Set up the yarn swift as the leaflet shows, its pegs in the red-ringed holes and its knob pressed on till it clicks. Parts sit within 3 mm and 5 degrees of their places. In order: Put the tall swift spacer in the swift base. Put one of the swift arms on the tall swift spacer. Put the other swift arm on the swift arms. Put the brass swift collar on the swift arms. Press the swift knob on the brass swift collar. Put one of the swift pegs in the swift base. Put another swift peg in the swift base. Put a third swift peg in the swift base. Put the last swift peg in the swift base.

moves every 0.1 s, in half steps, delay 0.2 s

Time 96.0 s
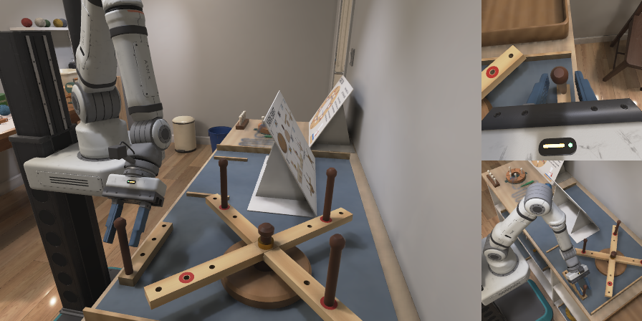C523 R441595366485570430402500521043e431466430

hold
hold
hold
hold
hold
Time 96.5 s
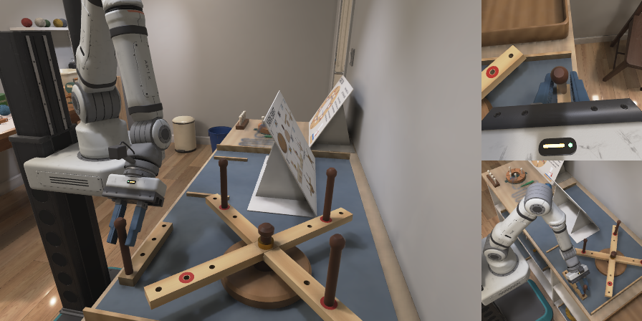C523 R441595366485570430402500521023e431466430

hold
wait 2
R500480500
R501460499
R507444496500498500500
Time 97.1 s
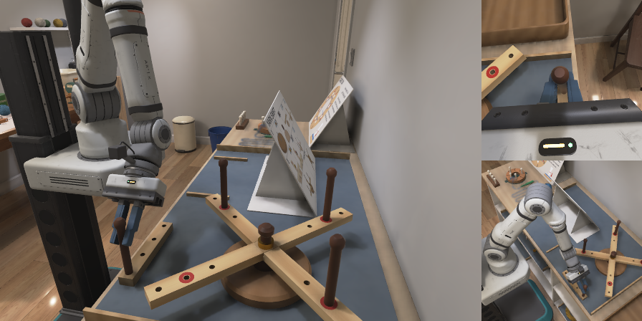C523 R441595366485570430402500521015e431466430

R515436490500496500500
R535432475500494500500
R553432462500492500500
R568440451500490500500
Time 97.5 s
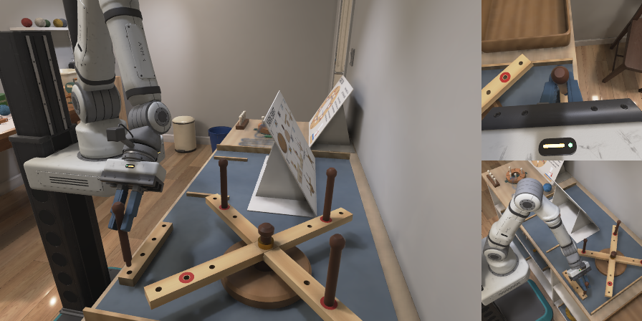C523 R443585365485570430402499520015e425460437

R575450447500488500500
R579460443499488499500
R579472443499488499500
R569498450500488500500
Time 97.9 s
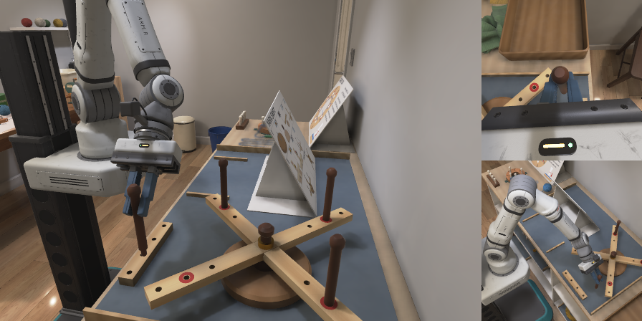C523 R456572355490570429401499513015e423458440

R554520460500490500500
R533534476
R514536491499496499500
R504522498
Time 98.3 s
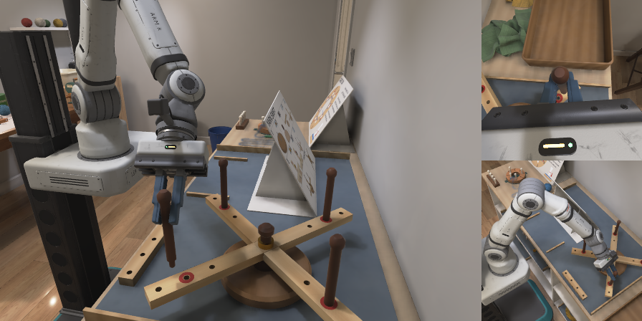C523 R471571345496570429400499505015e429463435

hold
R499500501
hold
R500500503501500501509
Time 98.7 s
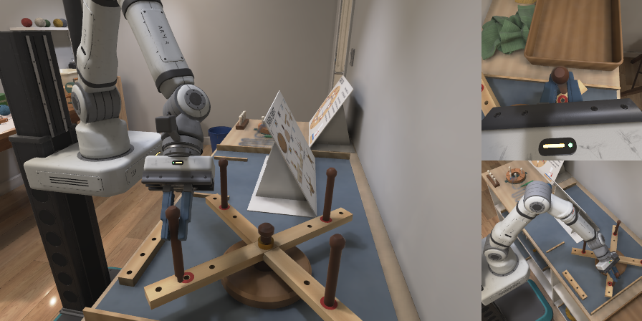C523 R473576344497570428400500504015e432466432

R503502514
R508504524500500500500
R508506524500500500509
R505512515500500500509
R502516507500500500509
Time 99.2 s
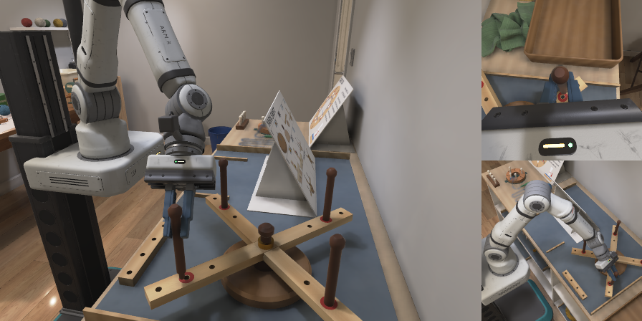C523 R473576346497570429400499504015e433465433

R502516504500500500509
R500514503
R499514501500500500509
R499514499
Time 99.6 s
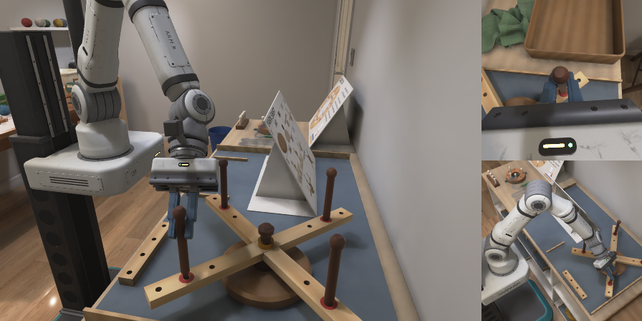C523 R474579348497570429400499504016e434466433

R500514500
R500508500500500500509
hold
hold
